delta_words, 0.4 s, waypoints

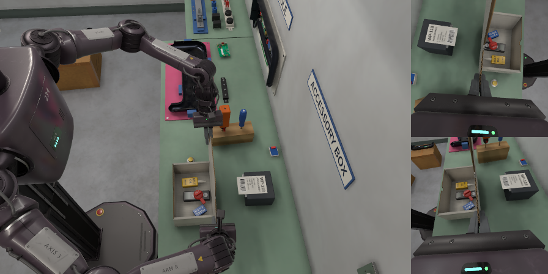R 39 1024 352, -2 72 69, 100 -1 4, 2. L 17 1011 668, 5 88 -46, -100 1 -10, 2. Base. Camera 1189, 0 83 56, 100 0 0

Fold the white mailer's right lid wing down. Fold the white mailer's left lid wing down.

R left 22 down 1 near 1 tipaway 1 cw 15 tipright 4 close 2 L left 22 down 1 near 3 ccw 15 tipright 4 close 2 B500500500
